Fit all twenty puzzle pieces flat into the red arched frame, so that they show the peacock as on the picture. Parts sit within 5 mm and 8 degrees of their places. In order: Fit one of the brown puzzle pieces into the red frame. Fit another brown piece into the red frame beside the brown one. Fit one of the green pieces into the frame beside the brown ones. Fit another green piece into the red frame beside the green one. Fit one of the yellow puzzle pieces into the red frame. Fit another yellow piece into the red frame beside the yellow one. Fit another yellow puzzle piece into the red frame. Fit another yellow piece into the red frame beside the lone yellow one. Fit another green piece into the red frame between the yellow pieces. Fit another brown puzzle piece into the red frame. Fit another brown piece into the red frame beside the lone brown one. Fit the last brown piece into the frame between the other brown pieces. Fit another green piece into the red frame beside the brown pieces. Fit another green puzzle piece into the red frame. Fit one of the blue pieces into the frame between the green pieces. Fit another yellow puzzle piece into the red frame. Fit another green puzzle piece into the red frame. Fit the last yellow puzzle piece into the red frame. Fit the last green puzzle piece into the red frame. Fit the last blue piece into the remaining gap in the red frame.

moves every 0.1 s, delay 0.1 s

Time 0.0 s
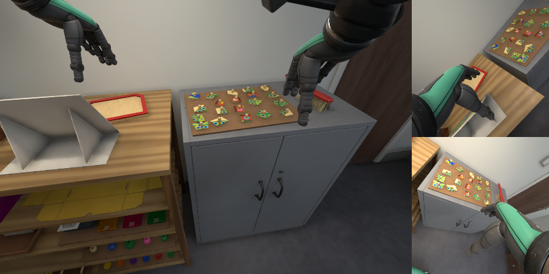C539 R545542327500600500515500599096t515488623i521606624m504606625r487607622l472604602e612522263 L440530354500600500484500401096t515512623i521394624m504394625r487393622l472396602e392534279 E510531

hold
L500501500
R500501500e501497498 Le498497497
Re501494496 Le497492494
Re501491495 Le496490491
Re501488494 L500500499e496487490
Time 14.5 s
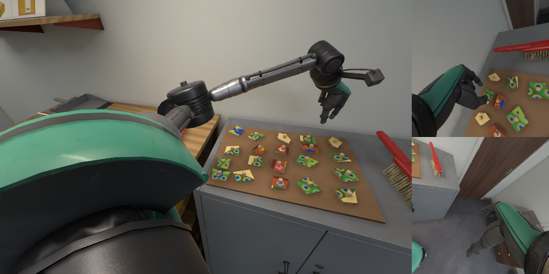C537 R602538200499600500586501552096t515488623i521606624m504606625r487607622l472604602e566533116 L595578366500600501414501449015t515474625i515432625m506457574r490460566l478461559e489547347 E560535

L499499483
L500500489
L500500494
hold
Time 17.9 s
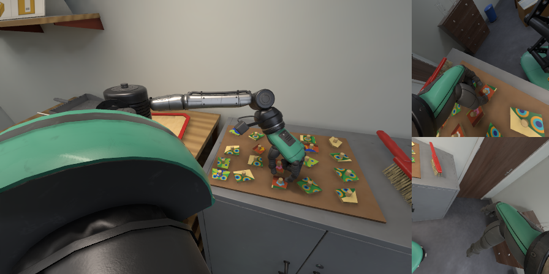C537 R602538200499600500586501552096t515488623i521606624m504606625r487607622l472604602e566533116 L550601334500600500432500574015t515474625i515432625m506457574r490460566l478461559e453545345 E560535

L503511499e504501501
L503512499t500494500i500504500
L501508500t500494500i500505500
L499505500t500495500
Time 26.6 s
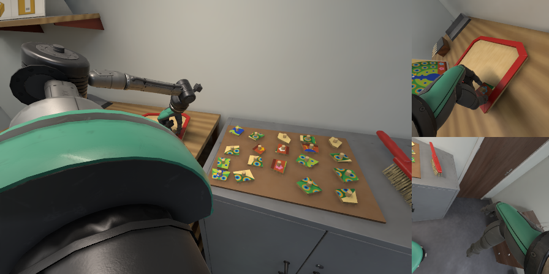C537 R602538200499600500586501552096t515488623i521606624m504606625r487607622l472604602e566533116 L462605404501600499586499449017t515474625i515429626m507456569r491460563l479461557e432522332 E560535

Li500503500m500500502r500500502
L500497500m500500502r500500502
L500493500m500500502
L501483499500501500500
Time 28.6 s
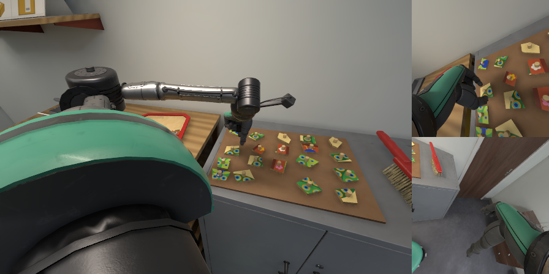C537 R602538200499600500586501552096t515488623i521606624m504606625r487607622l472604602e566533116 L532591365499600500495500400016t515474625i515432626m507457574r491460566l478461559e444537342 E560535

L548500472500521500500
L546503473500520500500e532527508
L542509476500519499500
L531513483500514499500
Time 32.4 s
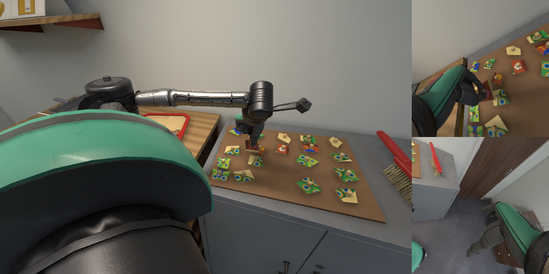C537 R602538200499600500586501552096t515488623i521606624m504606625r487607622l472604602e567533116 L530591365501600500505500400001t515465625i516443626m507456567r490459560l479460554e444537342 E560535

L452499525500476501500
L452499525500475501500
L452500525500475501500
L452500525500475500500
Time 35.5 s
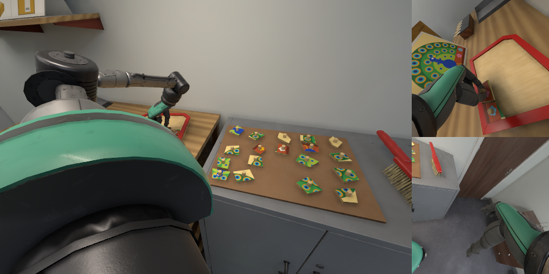C537 R602538200499600500586501552096t515488623i521606624m504606625r487607622l472604602e566533116 L449603407499600502600501494001t515465625i516443626m507456567r490459560l479460554e434525335 E560535

L500506499
L501504498
L502503497
L502502498
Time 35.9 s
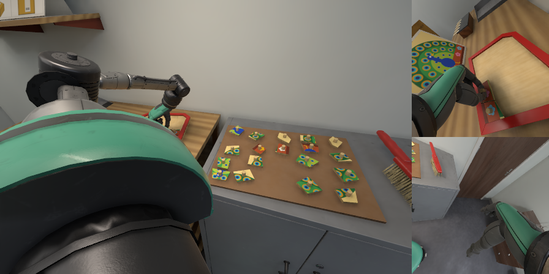C537 R602538200499600500586501552096t515488623i521606624m504606625r487607622l472604602e567533116 L450605406499600502600501494001t515465625i516443626m507456567r490459560l479460554e434525335 E560535

L501502499
L500502500
L500502500
hold
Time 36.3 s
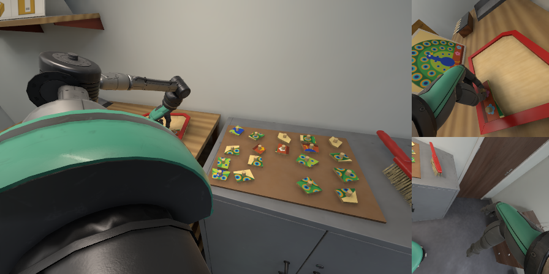C537 R602538200499600500586501552096t515488623i521606624m504606625r487607622l472604602e567533116 L450605406499600502600501494001t515465625i516443626m507456567r490459560l479460554e434526335 E560535

hold
Lt501496499i501504499
Lt499500500i500501500
Lt500501500i500499500
L500500500t500502500i500498500
Lt500502500i500498500
Lt500503500i499497500
Lt500509500i499490499m500500502r500500502l500500502
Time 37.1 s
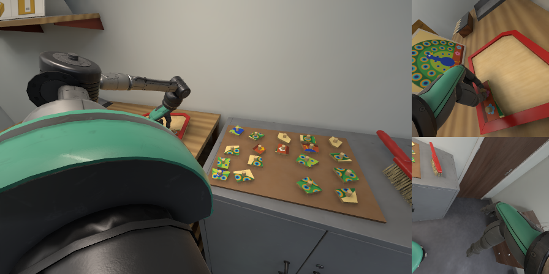C537 R602538200499600500586501552096t515488623i521606624m504606625r487607622l472604602e566533116 L450605406499600502600501494004t515467625i516441626m507456567r490459560l479460554e434526335 E560535

Lt501511499i499488498m500501504l500502503
Lt500510499i499492499m500502504
Lt500505499i500498500m500501503r500500502l500501503
L500499500t500498500i500502500m499500502
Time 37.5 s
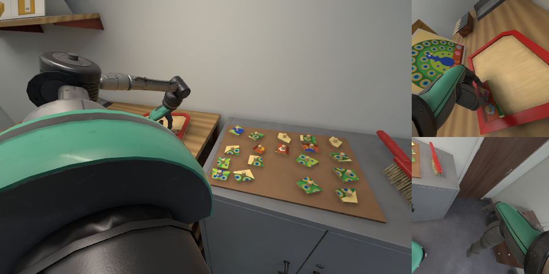C537 R602538200499600500586501552096t515488623i521606624m504606625r487607622l472604602e567533116 L450605406499600502600501494020t515478624i515430625m507458571r490459562l478462557e434526335 E560535

Lt500496500i500502500r500500502
L500497500m500499502r500500502l501500501
L500494500
L501483500r500500502
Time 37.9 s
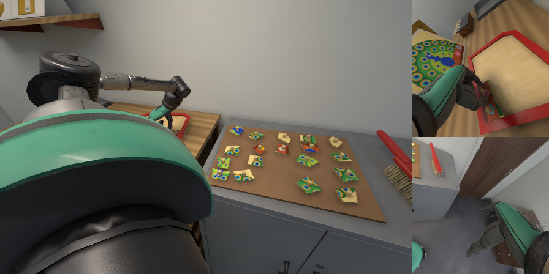C537 R602538200499600500586501552096t515488623i521606624m504606625r487607622l472604602e567533116 L450605406499600502600501494016t515475624i515431625m506457573r490459564l479461559e434525335 E560535

L503468499m500499501r500501501
L514466495499506500500r500501501
L531476490499515500500
L545488486499522500500
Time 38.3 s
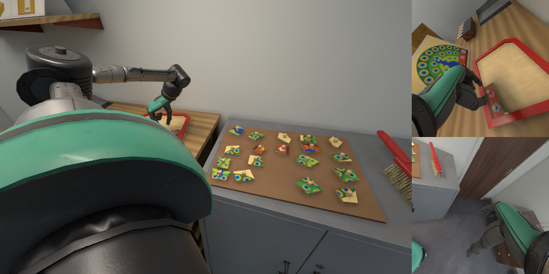C537 R602538200499600500586501552096t515488623i521606624m504606625r487607622l472604602e567533116 L454593404499600501599501487016t515475624i515431625m507457574r490460566l479461559e432522333 E560535

L551496484499524500500
L552500484499525500500
L552501484499525500500
L553500484499525499500
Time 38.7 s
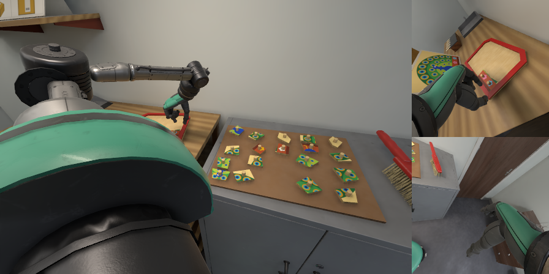C537 R602538200499600500586501552096t515488623i521606624m504606625r487607622l472604602e566533116 L476591398499600500588501453016t515475624i515431625m507456574r490460566l479461559e434523334 E560535

L553500484500525499500
L552500484500525500500
L552501484500525500500
L552501484500525499500
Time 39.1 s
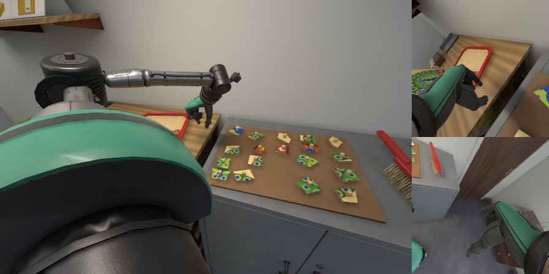C537 R602538200499600500586501552096t515488623i521606624m504606625r487607622l472604602e567533116 L499591391499600500564501423016t515475624i515431625m507456574r490460566l479461559e439529338 E560535

L552500484500525499500
L552500483500525500500
L552500483500525500500
L553500484500525499500
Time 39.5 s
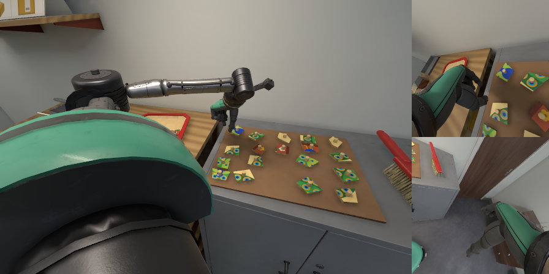C537 R602538200499600500586501552096t515488623i521606624m504606625r487607622l472604602e567533116 L522591383499600500531500405016t515475624i515431625m507456574r490460566l479461559e447540343 E560535

L553501484500525499500e525520507
L552501484500525500500
L552500484500525500500
L552501484500525499500
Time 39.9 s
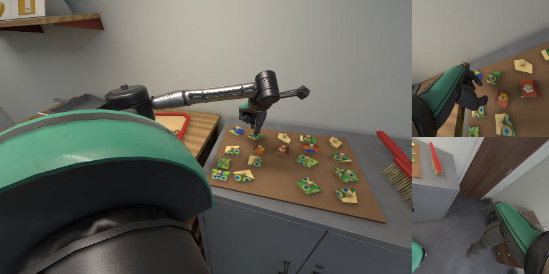C537 R602538200499600500586501552096t515488623i521606624m504606625r487607622l472604602e566533116 L546591376499600500493500400016t515475624i515431625m507456574r490460566l479461559e460550346 E560535

L552501484500525499500
L552501484500525500500
L552500484500525499500
L552500484499525499500
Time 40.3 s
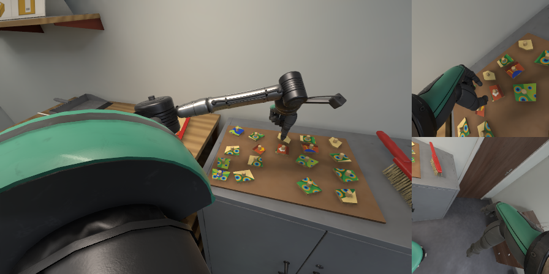C537 R602538200499600500586501552096t515488623i521606624m504606625r487607622l472604602e566533116 L569591369499600500456500410016t515475624i515431625m507456574r490460566l479461559e474557346 E560535

L552501484499525499500
L552501484500525499500
L552500485500525499500e537501493
L550503485500525499500e537499491
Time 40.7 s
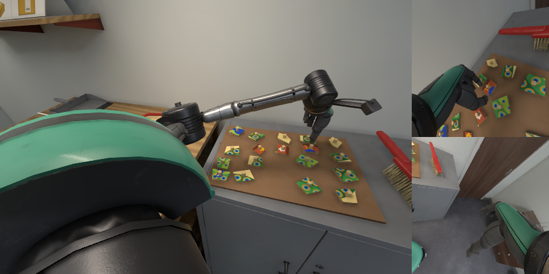C537 R602538200499600500586501552096t515488623i521606624m504606625r487607622l472604602e566533116 L592591362499600500426500433016t515475624i515432625m507456574r490460566l479461559e491559343 E560535

L547508486500523499500e536500488
L535513490500516499500
L516517496500508499500
L503516500
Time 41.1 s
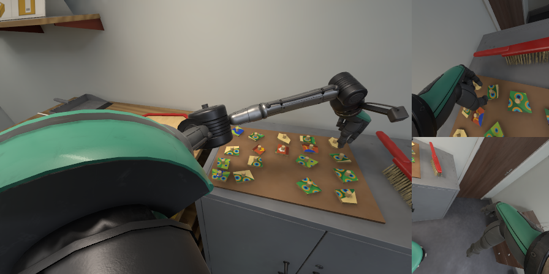C537 R602539200499600500586501552096t515488623i521606624m504606625r487607622l472604602e566533116 L609595357499600500409500458016t515475624i515432625m507456574r490460566l479461559e503560339 E560535

L498512501
L499507501
L499505500
L500503500
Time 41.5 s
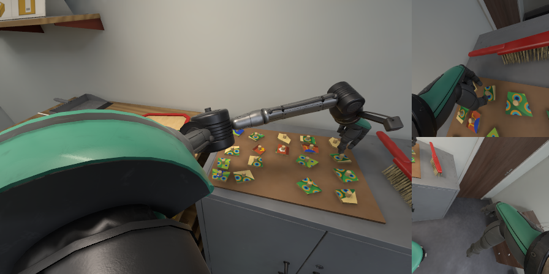C537 R602538200499600500586501552096t515488623i521606624m504606625r487607622l472604602e566533115 L610600357500600500409500458016t515475624i515432625m507456574r490460566l479461559e503562339 E560535

hold
hold
hold
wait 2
L499507500t500497500i500504500
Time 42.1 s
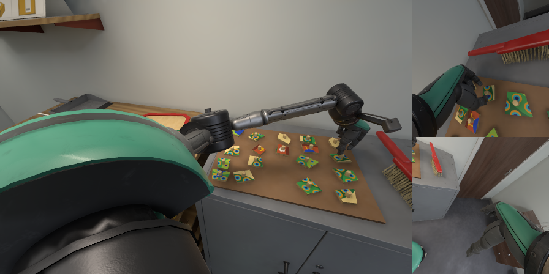C537 R602538200499600500586501552096t515488623i521606624m504606625r487607622l472604602e566533116 L610600357500600500409500458016t515475624i515432625m507456574r490460566l479461559e503562339 E560535

L498514501
L498515501t500497500i500504500
L499511500t500497500i501505500
Lt500497500
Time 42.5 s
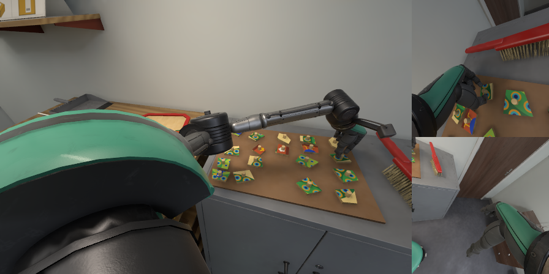C537 R602538200499600500586501552096t515488623i521606624m504606625r487607622l472604602e566533115 L609605357500600500409500458011t515472624i515436625m507456574r490460566l479461559e502564338 E560535

L500501500t500497500i501505500
Lt500497500i500505500
Lt500497500i500504500
Lt499497500i500505500
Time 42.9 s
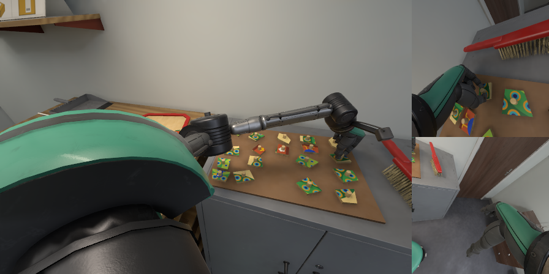C537 R602538200499600500586501552096t515488623i521606624m504606625r487607622l472604602e566533116 L609606357500600500409500458005t515468624i516441626m507456574r490460566l479461559e502564338 E560535

Lt500497500i501505500
Lt500499500i500502499
Lt501495499i501506498m500500498r500500498l500499499
L499499500m500500497r500500497l500500498
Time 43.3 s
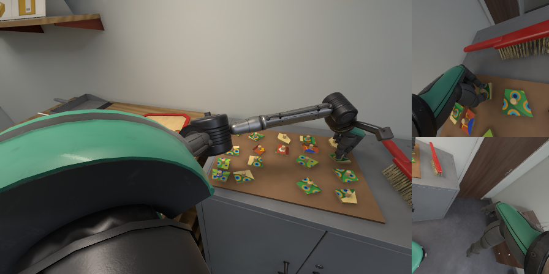C537 R602538200499600500586501552096t515488623i521606624m504606625r487607622l472604602e566533116 L609606357500600500409500458003t515467624i516443626m507456574r490460566l479461559e502564338 E560535

L499492500t500494498i501506498m500500497r500500497l500500497
L499482500i501506498m500500497r500500497l501500497
L496470502500498500500m500500497r500500497
L488464505500496500500t501494499m500500497l500499498
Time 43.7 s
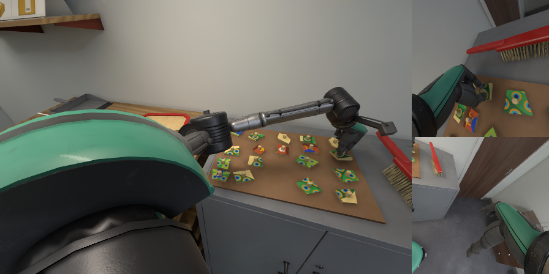C537 R602538200499600500586501552096t515488623i521606624m504606625r487607622l472604602e566533115 L608599357500600500410500457002t515467624i516444625m507456569r490460562l479461556e501562339 E560535

L472473511500492500500
L457487517500488501500m500500498r500499499l500499499
L450497521499486501500e457494513
L449499521499485501500e455491511
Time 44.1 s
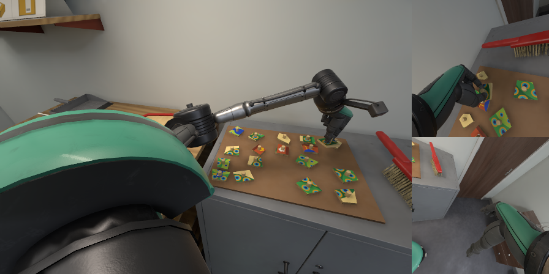C537 R602538200499600500586501552096t515488623i521606624m504606625r487607622l472604602e566533116 L592591364500600500418500443002t515467624i516444625m507456567r491459560l479460554e487559344 E560535

L449500521500485501500r499499499
L449500521500485500500
L448501520499485500500
L448500520499485501500
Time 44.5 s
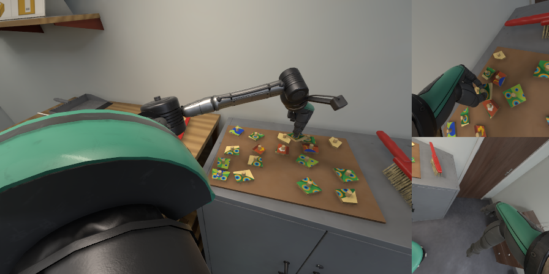C537 R602538200499600500586501552096t515488623i521606624m504606625r487607622l472604602e566533116 L570591373501600500433501426002t515467624i516444625m507456567r490459559l479460554e467553346 E560535

L449500521500486501500
L449500521500486501500
L449499521500485500500
L449499521499485500500
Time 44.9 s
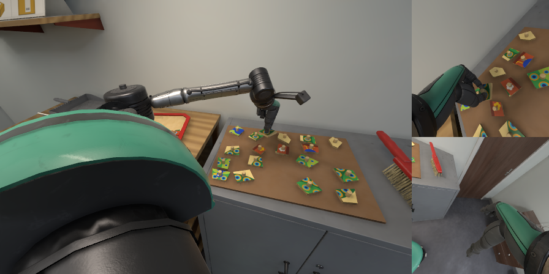C537 R602538200499600500586501552096t515488623i521606624m504606625r487607622l472604602e566533116 L547591382501600500451501413002t515467624i516444625m507456567r490459559l479460554e450543344 E560535

L450500520499485501500
L450500520500485501500
L450499521500486500500
L449499521500486500500
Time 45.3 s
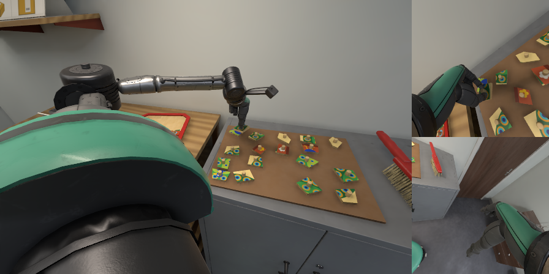C537 R602538200499600500586501552096t515488623i521606624m504606625r487607622l472604602e566533116 L525592391500600500471500404002t515467624i516444625m507456567r490459559l479460554e438528338 E560535

L449499521500485500500e481479484
L449499520500485501500e485481485
L449499521500485501500e488482486
L450500521500485500500e489485487
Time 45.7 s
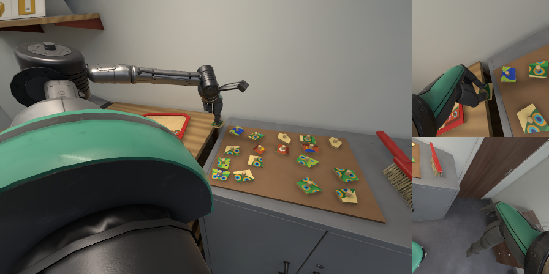C537 R602538200499600500586501552096t515488623i521606624m504606625r487607622l472604602e566533116 L503591400500600500494500400002t515467624i516444625m507456567r490459559l479460554e431519331 E560535

L450500521500485500500
L449499520500485500500
L449499520500486501500
L450500520500486501500
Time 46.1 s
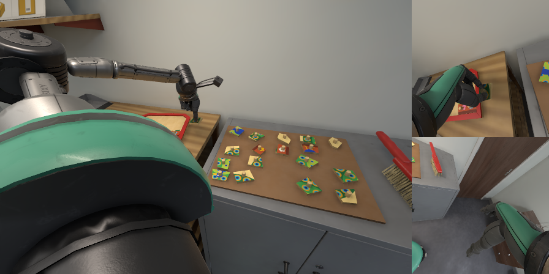C537 R602538200499600500586501552096t515488623i521606624m504606625r487607622l472604602e566533116 L481592409500600500516500401002t515467624i516444625m507456567r490459559l479460554e427515326 E560535

L452503520500486500500
L456507518500487500500
L472512512500491500500
L490515505
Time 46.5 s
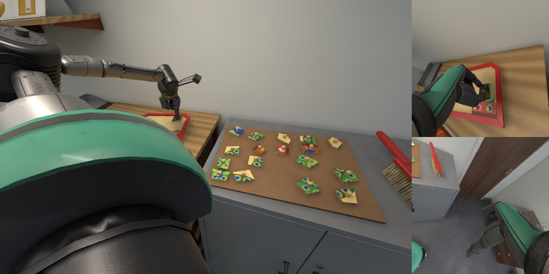C537 R602538200499600500586501552096t515488623i521606624m504606625r487607622l472604602e566533115 L463595416501600499533499406002t515467624i516444625m507456567r490459559l479460554e427514326 E560535

L499513501
L500508499501500501500
L500504499
L500503499
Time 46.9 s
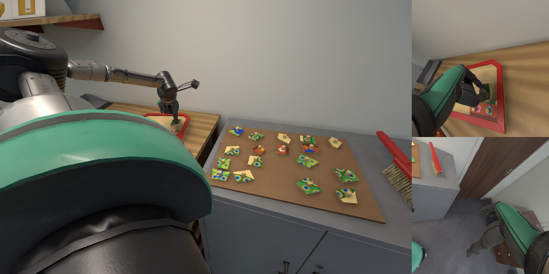C537 R602538200499600500586501552096t515488623i521606624m504606625r487607622l472604602e566533116 L462599417500600500534500406002t515467624i516444625m507456567r490459559l479460554e428515327 E560535

L500502500
hold
hold
hold
L501504500
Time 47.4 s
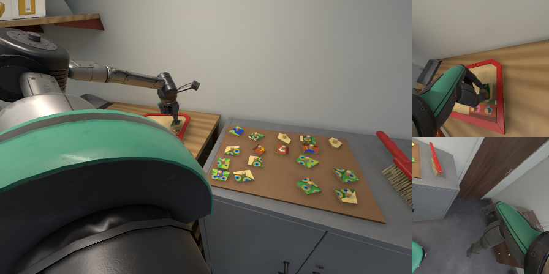C537 R602538200499600500586501552096t515488623i521606624m504606625r487607622l472604602e566533115 L462600417500600500534500406002t515467624i516444625m507456567r490459559l479460554e428516327 E560535

L502509501500500501500
L501510501
L500508501
L500506500t502493498i501505499l500500499
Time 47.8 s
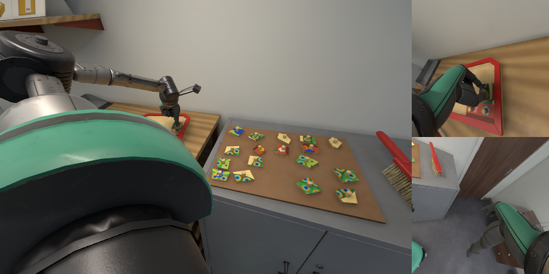C537 R602538200499600500586501552096t515488623i521606624m504606625r487607622l472604602e566533115 L463603417499600500534500406002t515467624i516444625m507456567r490459559l479460554e429517328 E560535

L501505499
L502504498
L502503498500499500500
L501502499
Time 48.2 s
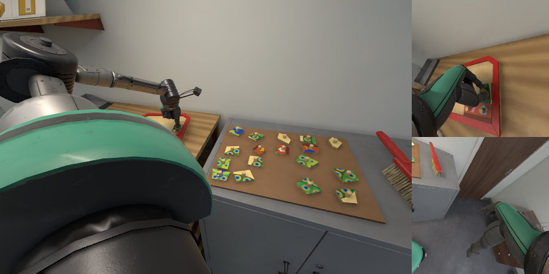C537 R602538200499600500586501552096t515488623i521606624m504606625r487607622l472604602e566533116 L463605416499600500535500406002t516466624i516443626m507456567r490459559l478460553e429518329 E560535

L501502499
hold
L500502500
hold
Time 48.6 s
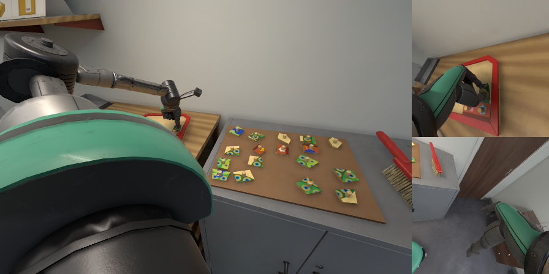C537 R602538200499600500586501552096t515488623i521606624m504606625r487607622l472604602e566533116 L463606416499600500535500406002t516466624i516443626m507456567r490459559l478460553e429518329 E560535

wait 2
L500501500t500497499i500503499
L501500500t500499500i500499500
Lt500501500
L500499500t500502500i500498500
L500496500t501502500i500498500
L500490500t501503500i500497500
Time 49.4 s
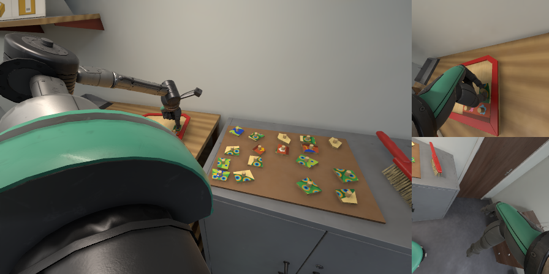C537 R602538200499600500586501552096t515488623i521606624m504606625r487607622l472604602e566533116 L464606416499600500535500406004t516468624i516441626m507456567r490459559l478460553e429518329 E560535

L501475499500501500500t500508500i499490500m500500502r500500502l500500502
L505464496500504500500t499507500i499491499l501502503
L519470489499514500500t499503500m500500502l501502503
L534484482499524499500m500500502r500500502l501501503
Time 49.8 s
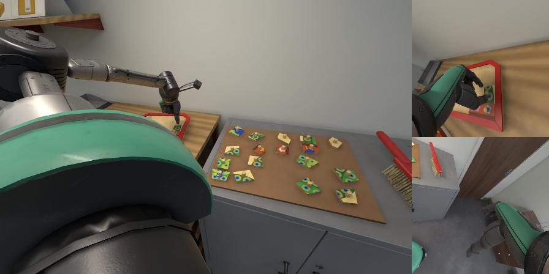C537 R602538200499600500586501552096t515488623i521606624m504606625r487607622l472604602e566533115 L465594415499600500530500405016t516475624i515433626m507456568r490459561l479461555e427513325 E560535

L542494478499529499500m500500502r500500502
L545499477500531500500i500501500m500500502r500500502
L545500477500532500500i500501500m499500502r500500502l500500502
L545500477499532500500m499500502r500500502
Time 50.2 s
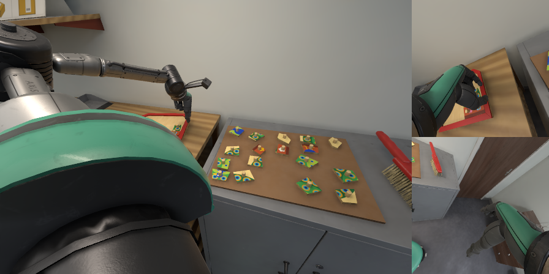C537 R602538200499600500586501552096t515488623i521606624m504606625r487607622l472604602e566533116 L484592405499600500486500401015t515474624i515432625m507456571r490459563l479461558e425512323 E560535

L545500476499532499500m500500502
L545500476500532499500m500500502r500501501
L545501476500532499500m500500502r500501501e504515510
L545501477499531500500e506519513
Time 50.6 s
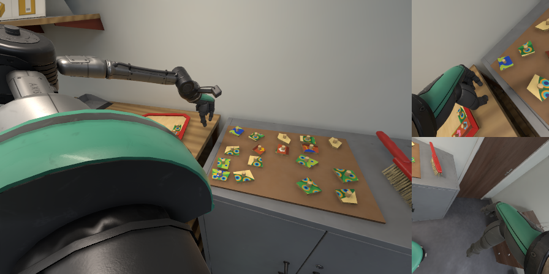C537 R602538200499600500586501552096t515488623i521606624m504606625r487607622l472604602e566533116 L504592395499600500441500419015t515474624i515432625m506456573r490459565l478461559e427516326 E560535

L545501477499531500500
L545500477499532500500
L545499477500532499500
L545500476500532499500
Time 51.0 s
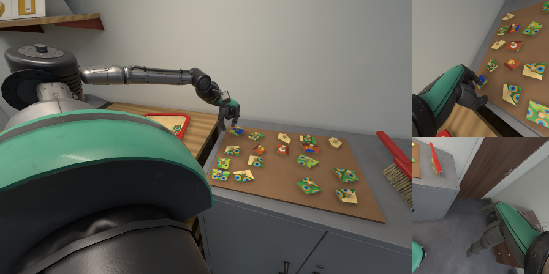C537 R602538200499600500586501552096t515488623i521606624m504606625r487607622l472604602e566533116 L523592385499600500411499455015t515474624i515432625m506457574r490460566l479461559e432525333 E560535

L545500476500532500500
L544501477500532500500
L545500477500531500500
L545500477500531500500
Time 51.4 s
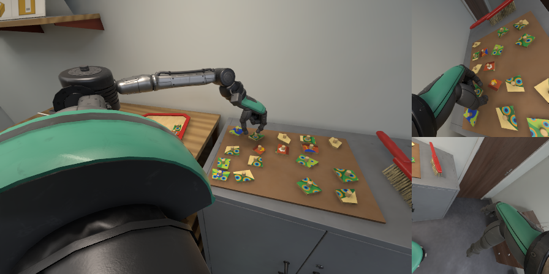C537 R602538200499600500586501552096t515488623i521606624m504606625r487607622l472604602e566533116 L543592375499600500400499502015t515474624i515432625m506457574r490460566l479461559e446538342 E560535

L545500477500531500500
L544500477500531500500
L545500477500531500500
L544501477500531500500e563515501
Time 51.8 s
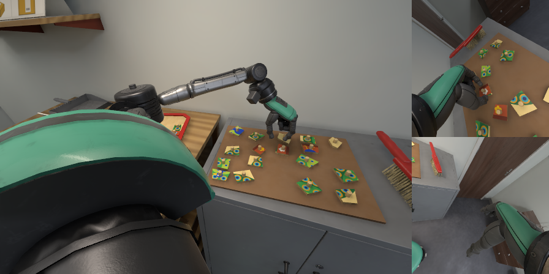C537 R602538200499600500586501552096t515488623i521606624m504606625r487607622l472604602e566533116 L563592365499600500412499547015t515474624i515432625m506457574r490460566l479461559e470551347 E560535

L543505477500530500500e563508496
L538509480500527500500
L523513488500516500500
L508515496
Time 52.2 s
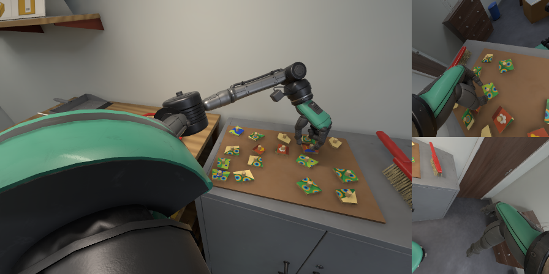C537 R602538200499600500586501552096t515488623i521606624m504606625r487607622l472604602e566533116 L580595355499600500439500579015t515474624i515432625m506457574r490460566l479461559e492554344 E560535

L499513500501501499500
L498509500
L499506500500500500500
L501503500
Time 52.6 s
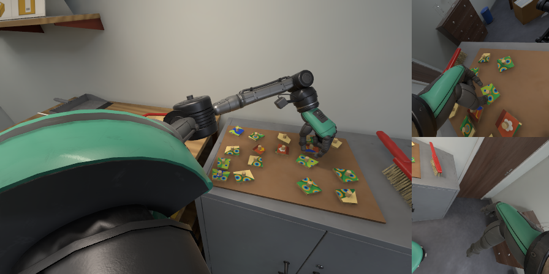C537 R602538200499600500586501552096t515488623i521606624m504606625r487607622l472604602e567533115 L581600355500600501441499581015t515474624i515432625m506457574r490460566l479461559e493555344 E560535

L501501500
L500500500
hold
hold
